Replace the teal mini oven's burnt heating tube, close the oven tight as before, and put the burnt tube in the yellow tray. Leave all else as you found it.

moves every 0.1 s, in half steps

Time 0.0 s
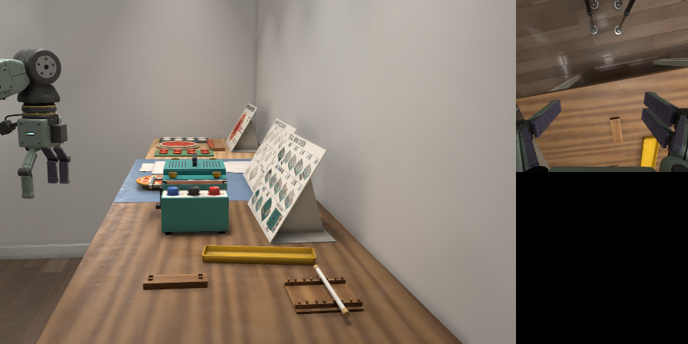C511 R398561494500600500504500600120e341532431

hold
Re508510497
Re521524495
hold
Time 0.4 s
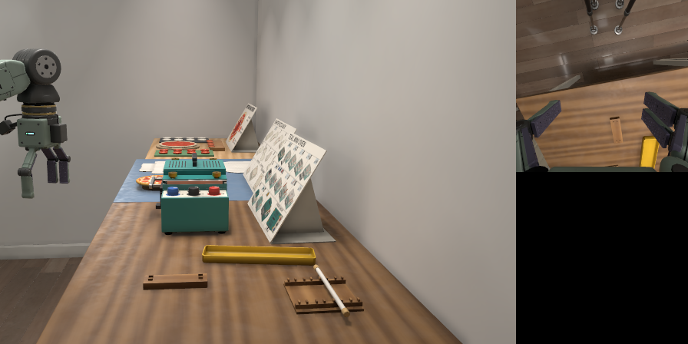C511 R398561494500600500504500600120e343534431

hold
hold
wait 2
B500501500
B501504498
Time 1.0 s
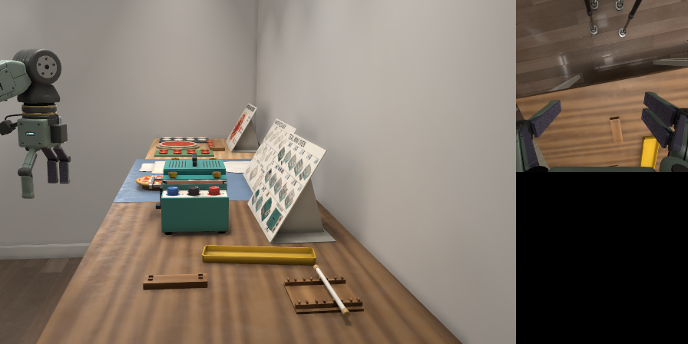C511 R398561494500600500504500600120e343535431

B503509495
B505514492
B507519490
B508523488
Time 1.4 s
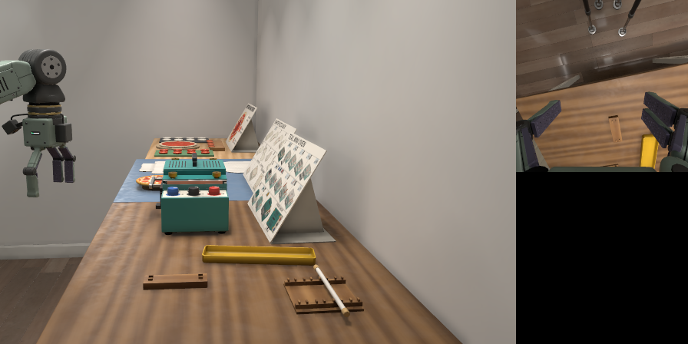C511 R400561497500600500506500600120e344535434

B510528486
B511532483
B513535482
B514538480
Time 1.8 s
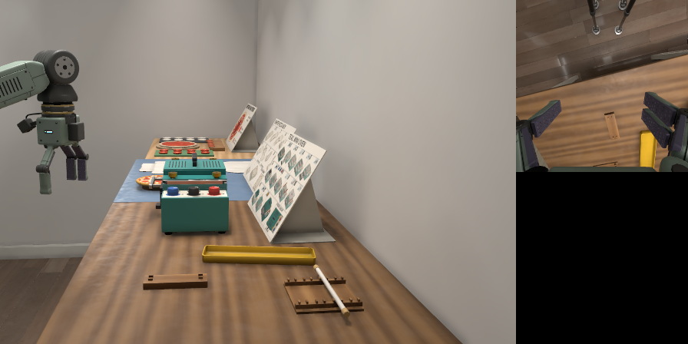C511 R404561503500600500511500599120e345535443

B515541478
B515543477
B516546476
B517547476
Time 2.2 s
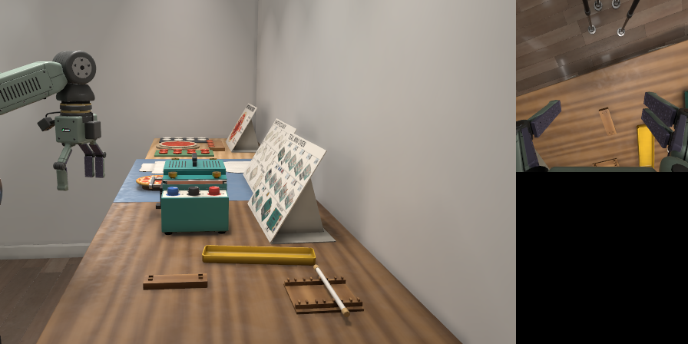C511 R411561512500600500518500598120e348535455

B517546476
B516544476
B516543476
B516543477
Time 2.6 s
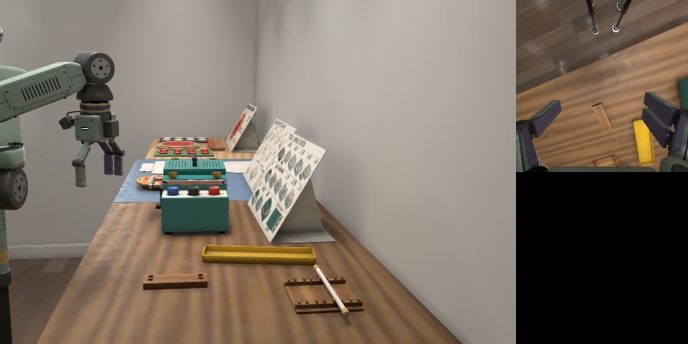C511 R418561519500600500524500597120e351535467

B515542478
B514539480
B513536481
B512533483
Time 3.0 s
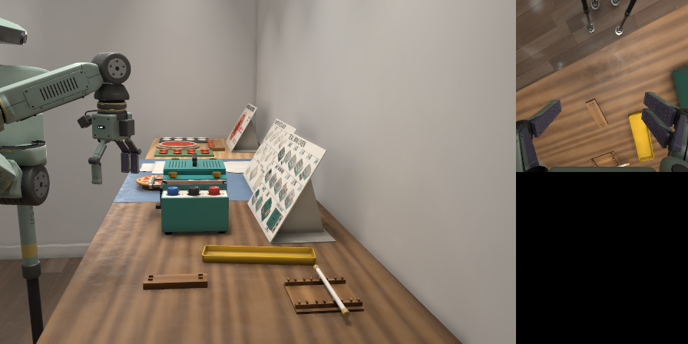C511 R425561526500600500530500595120e356535478

B510529485
B509526487
B507521489
B505516492
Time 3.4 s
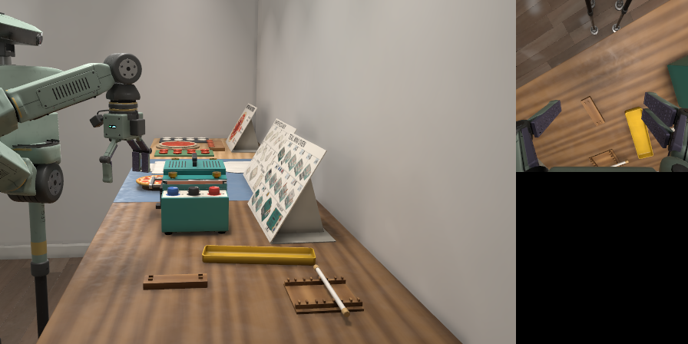C511 R429561530500600500533500594120e359535485

B504510494
B502505497
hold
hold
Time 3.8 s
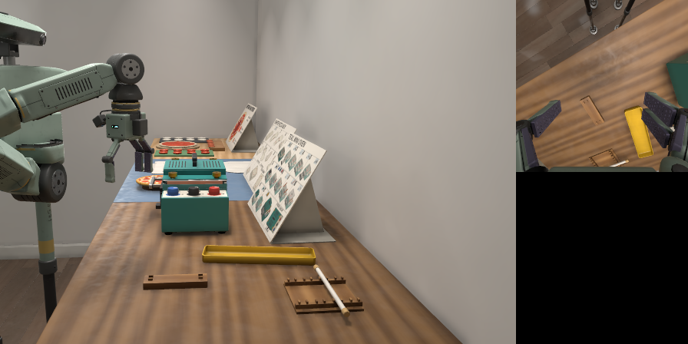C511 R430561531500600500534500594120e359535487

R499498504500502500460
R501490518500512500460
R502482538500524500460
R503476570500544500460e529464520
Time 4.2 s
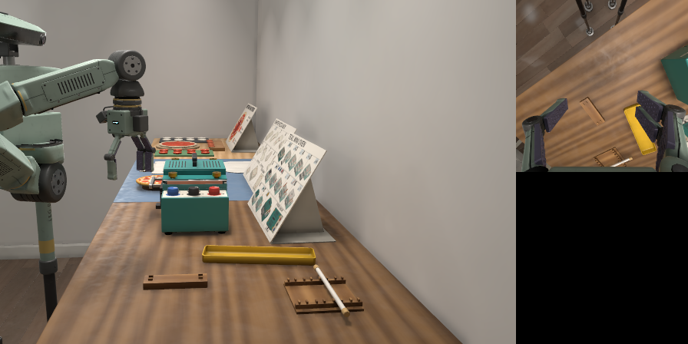C511 R430559536500600500545500590101e360531489

R502478597500560500460e552466522
R502482613500572500460e565464526
R503486617500578500460e575468528
R503488617502582500460e586474531
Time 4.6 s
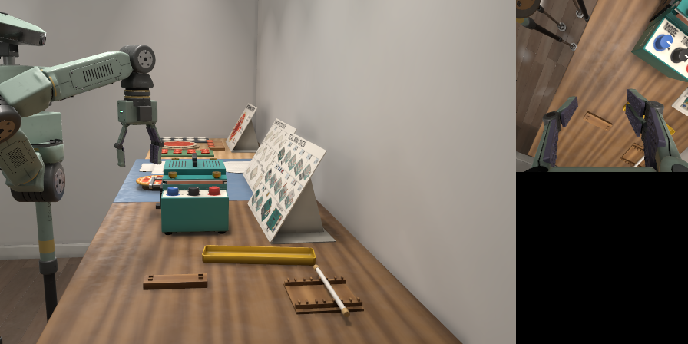C511 R431555559500600499583501556075e372524494

R503490619502586500460e591476538
R502492615502586500500e589476546
R501492619502590500500e602486552
R503492619502592500500e615498558
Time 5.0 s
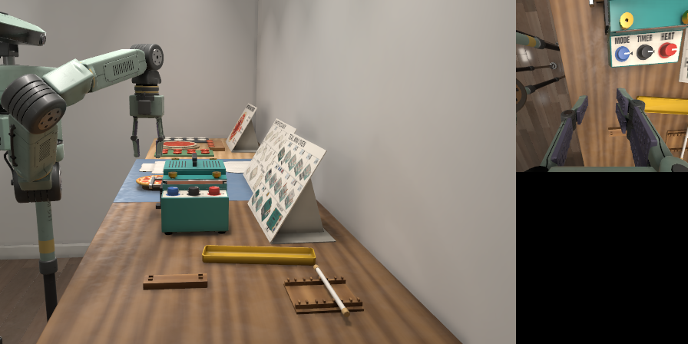C511 R431553583500600499600500498042e391519504

R505494617502592500500e618506568
R505496619502596500500e614508581
R503496619502596500500e606508590
R503496617502594498500e593508596
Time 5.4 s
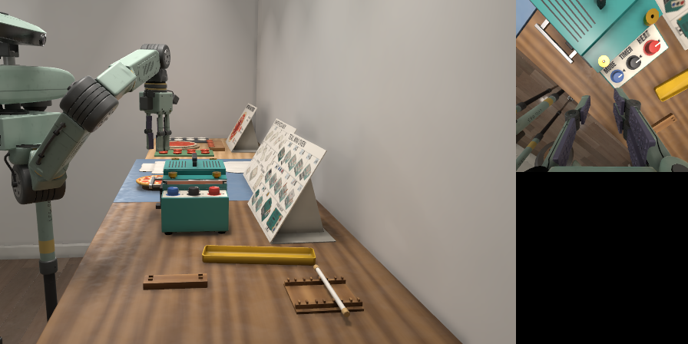C511 R432552607499600499578500437038e414519520

R503498619502596498500e584508606
R505500617502594500500e570508608
R503498619502594500500e559506614
R503500619502592500500e549508616
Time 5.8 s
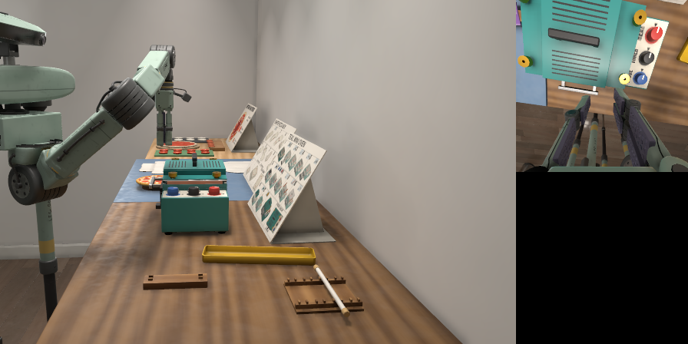C511 R432552631499600499523499403038e429520543

R505500617502588498500e537508614
R505502617502586498500e527508615
R505502619502584500500e515506615
R505506617502580500500e506506612
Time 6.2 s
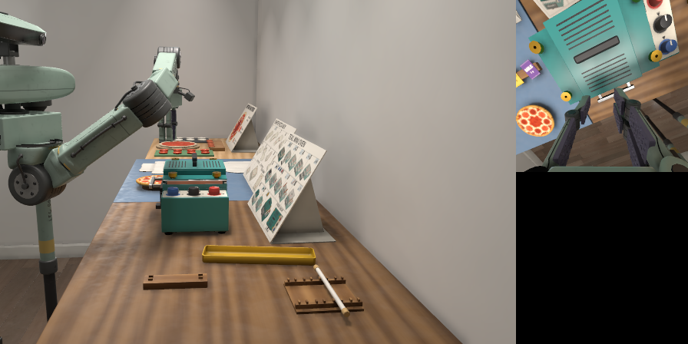C511 R433552655499600499465499407038e434521567

R504506615502576498500e497508610
R505510607502568498500e490508601
R504516590502554500500e487510583
R505522556502534500500e500520551
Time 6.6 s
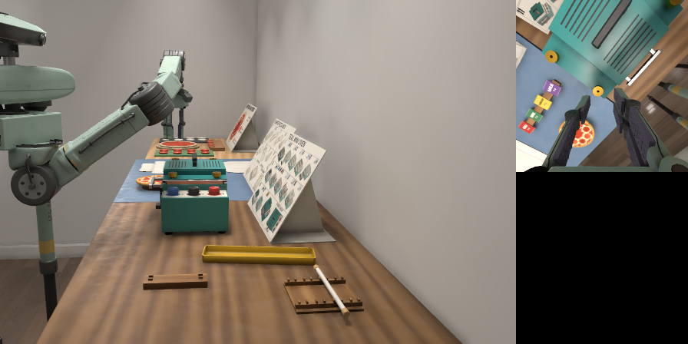C511 R433554675499600499429499430038e433523588

R504528526502518498500e514530524
R505520505e515524504
hold
hold
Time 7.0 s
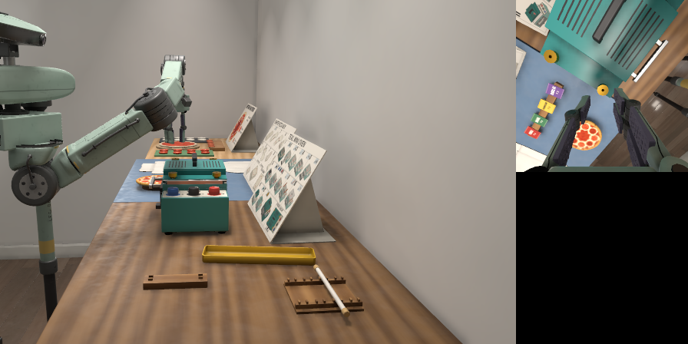C511 R433557676500600500425500433038e434527591

hold
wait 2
R498526500500524500500
R498552500500544500500
R498572500500546502500
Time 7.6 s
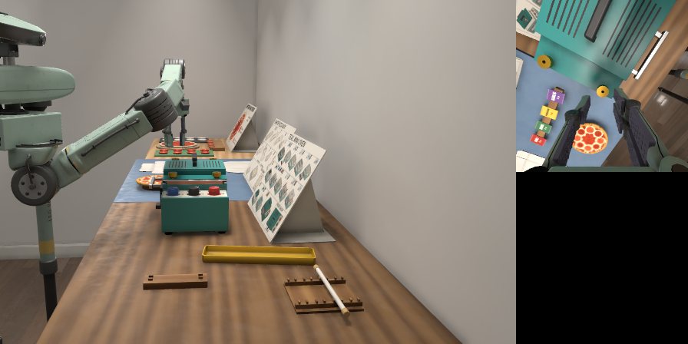C511 R433563676500600500416500445038e435528590

R498568500500532502500
R500556500500516500500
R500538500500506500479
R500520500
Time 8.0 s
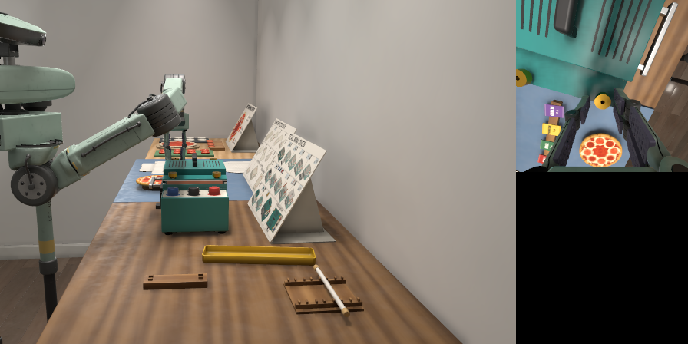C511 R433574676500600500409500458038e438531588

hold
R500500500
hold
hold
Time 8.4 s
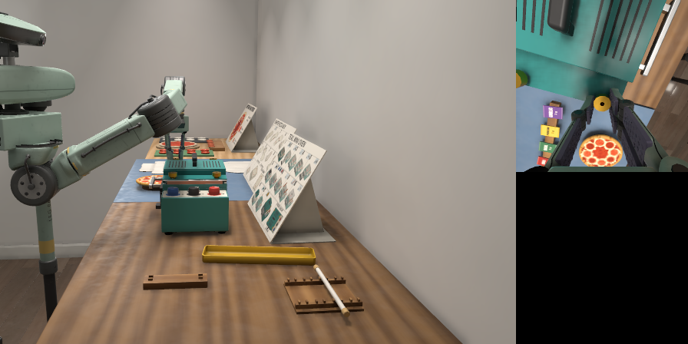C511 R433575676500600500409499459024e438531588

hold
hold
R502500500502500500490
hold
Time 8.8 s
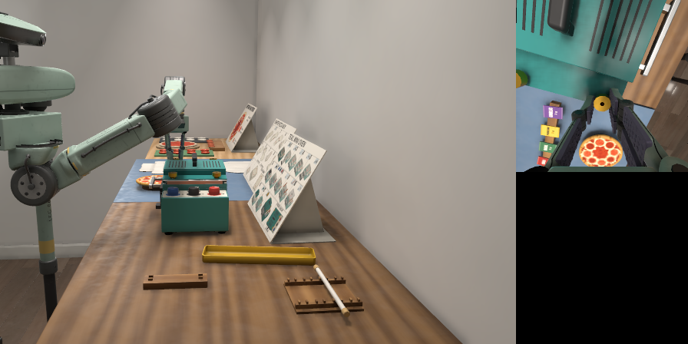C511 R433575676500600500409500459024e438531588

hold
hold
hold
R502500500500450500500
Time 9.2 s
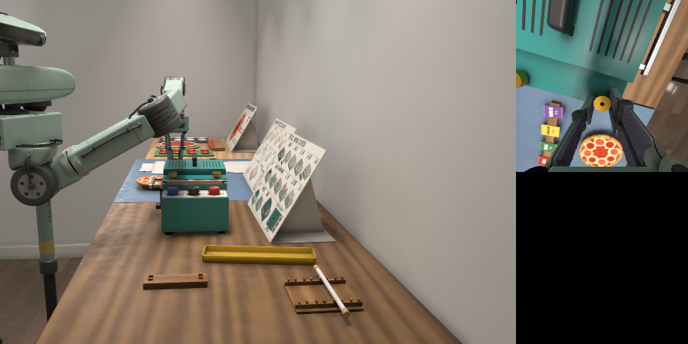C511 R433575676500600500410500457024e438531587

R502500500500400500500
R502500500500374498500e518540511
R502500502500374498500
R502500502500376500500
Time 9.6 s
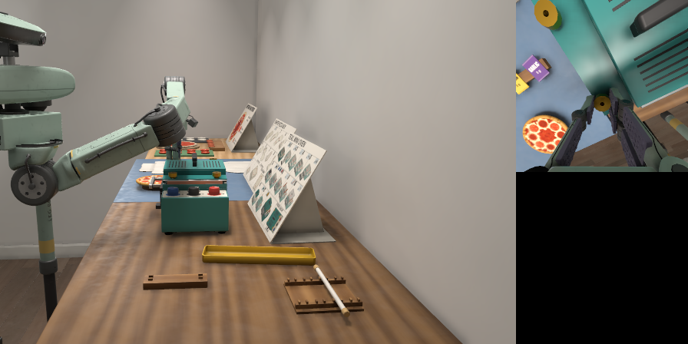C511 R433575676500600500474500403023e441538589

R502498502502374500500
R502498502502374500500
R502498502502372500500
R502498502502374500500e502506502
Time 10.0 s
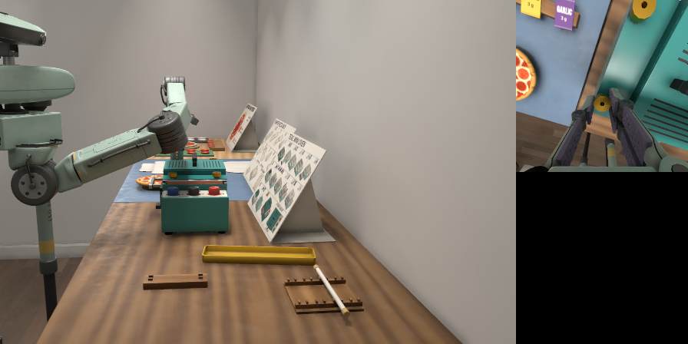C511 R433575676500600500558500418023e443543591

R502498502502372500500
R502498502502374500500e499496496
R502498502502372500500e500496498
R500498502502372500500
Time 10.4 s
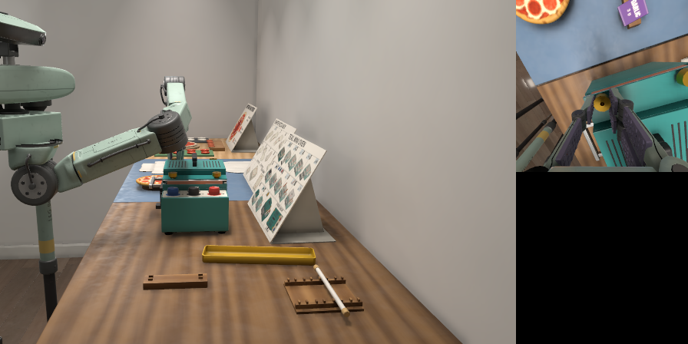C511 R433575676500600500600500493023e442543591

R500498502502374500500e500496498
R500498502500372500500
R500498502500372500500e498496498
R500498502500372502500e498496500
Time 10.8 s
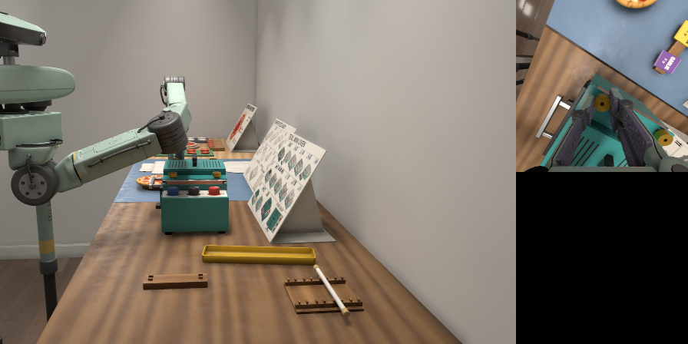C511 R433575676500600500569500572023e443543591

R500498502500372502500
R500498502500370500500e500500500
R500498502500372500500e500500500
R500498502500372500500
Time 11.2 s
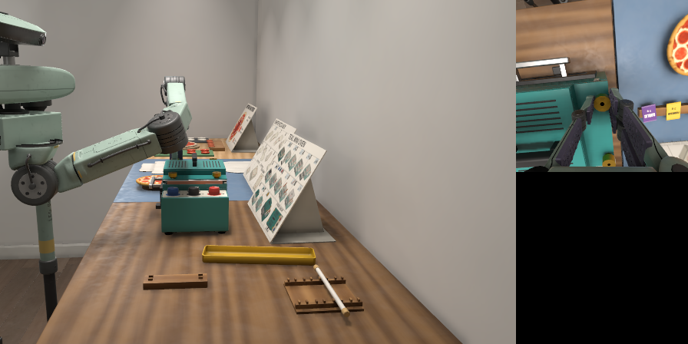C511 R433575676500600500487500599023e443543591

R500498502500376500500e498496500
R500498502500372500500
R500498500500374500500e500500502
R500498500500372500500e498494500
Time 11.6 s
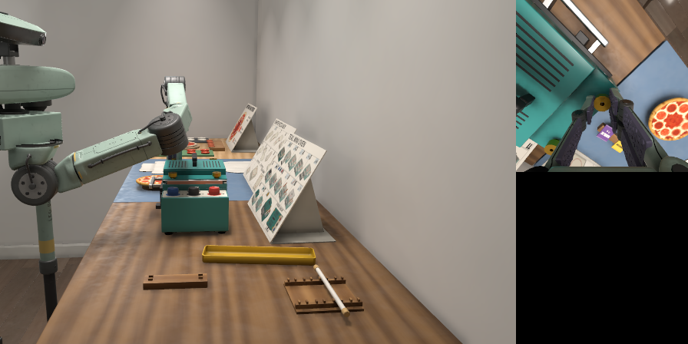C511 R433575676500600500414500552023e443544591

R500498500500382500500
R500498500500424500500
R500498500500468500500
hold
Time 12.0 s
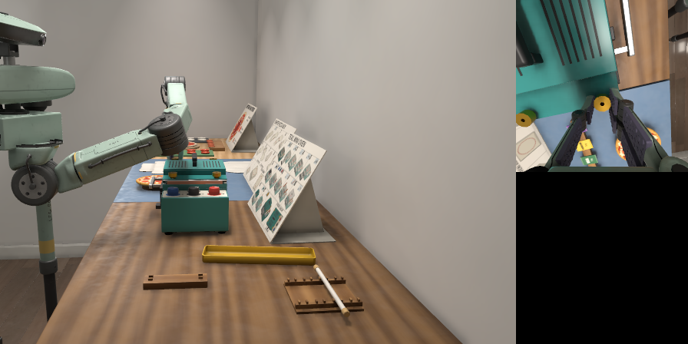C511 R433575676500600500400500509023e443544592

hold
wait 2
R502498500500550500510
R502498498500600500500
R502498498500626500500
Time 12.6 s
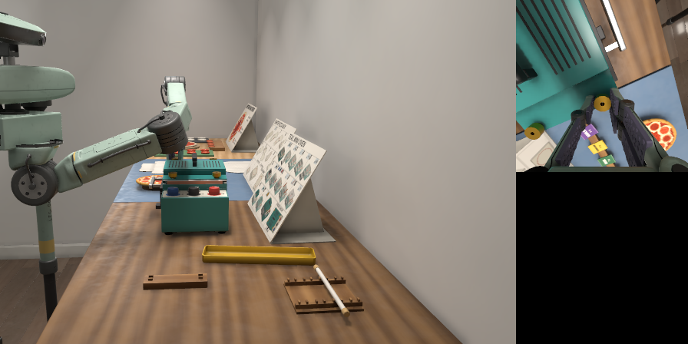C511 R433575676500600500409500540028e442542591

R500498500500628500500
R500500500500628500500
R498500500500628500500
R498500500500628500500
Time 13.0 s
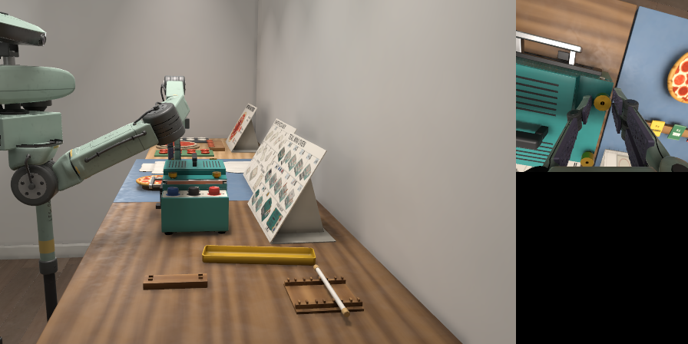C511 R433575676500600500475500597034e440536589

R500500500500626502500e493484497
R500498500502628502500e497492494
R500500498500628500500e502504498
R500500498500628500500e500498498
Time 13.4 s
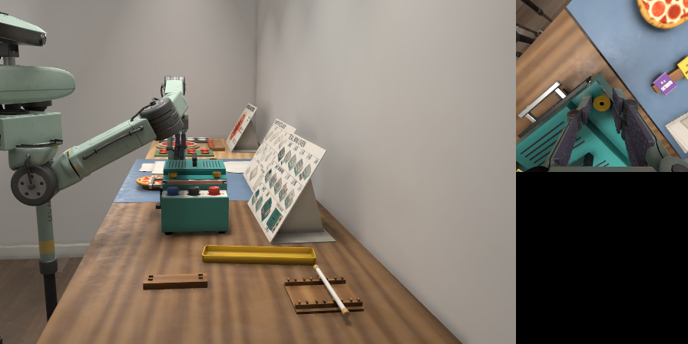C511 R433575676500600500561500579034e439533588

R500500500500624500500e502504502
R500500500500628500500e500498500
R500500502500628500500e502504502
R500500502500628500500e498496500
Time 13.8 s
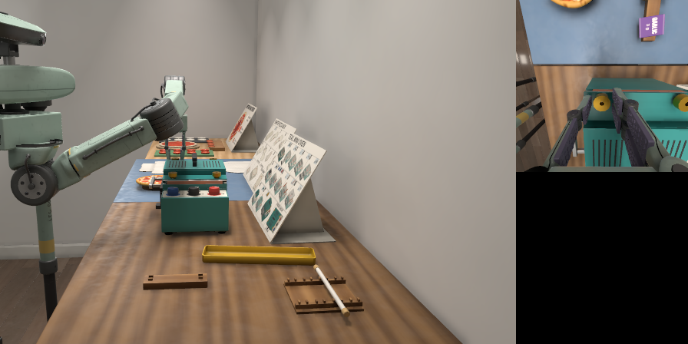C511 R433575676500600500600500503034e439534588

R500500500500628500500e502506502
R500500500500628500500
R500500500500628500500e502504502
R500500500500626500500
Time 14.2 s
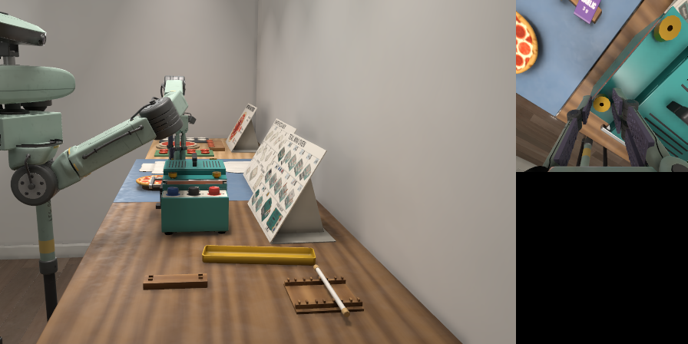C511 R433574676500600500565500424034e439533588

R500500500500628500500e502506502
R500500500500628500500
R500500502500626500495e502506502
R502500500500630500500e500498498
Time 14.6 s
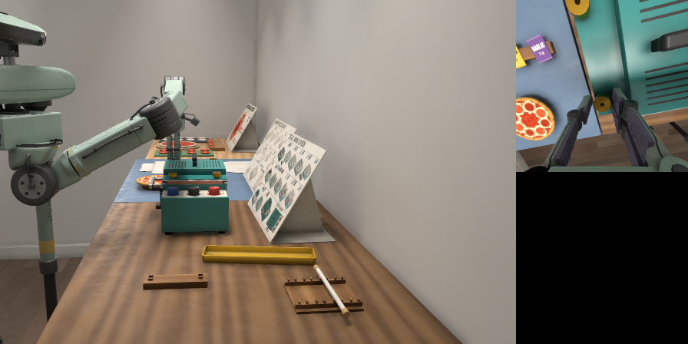C511 R433574676500600500481500402032e439533588

R500500500500610500489e500502500
R500500500500526500500
R498498500500436500500
R500498500500384500500
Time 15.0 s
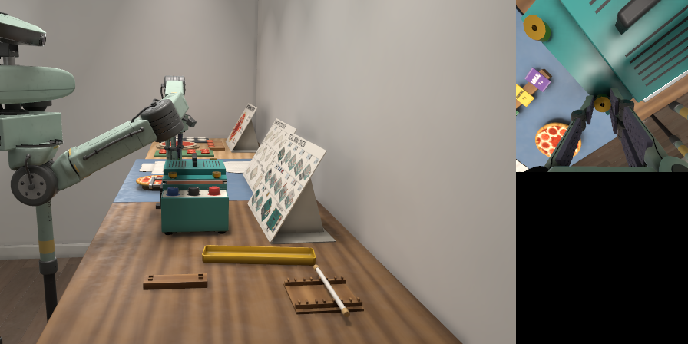C511 R433575676500600500457500410025e440535589

R498498500500372500495e514536512
R498498500500372500500
R500498500500372500500
R500498500500372500500
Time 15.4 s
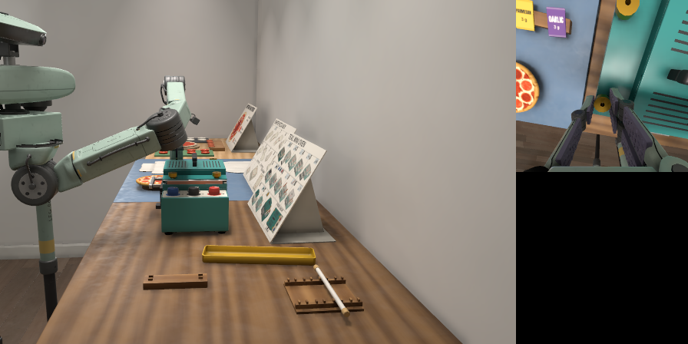C511 R433575676500600500545500411024e442541591

R500498498500374500500e502506502
R500498498500372500500
R500498498500374500500e500496498
R502498498500372500500e500496498
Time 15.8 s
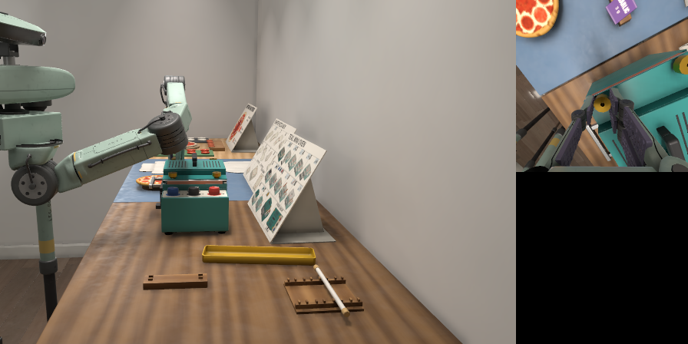C511 R433575676500600500598500478024e443543591

R502498498500372500500
R502498498500372500500e498494500
R502498498500370500500
R502498500500372500500e498496498
